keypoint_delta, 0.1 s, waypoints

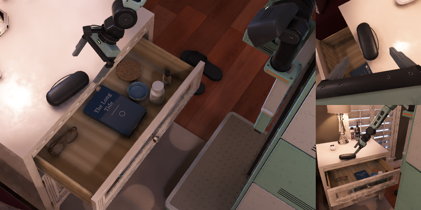R -152 1341 886, -53 77 -36, -61 -5 79, 110. Camera 2216, 5 87 49, 100 -6 0

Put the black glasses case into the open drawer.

R480499508520488483496500475
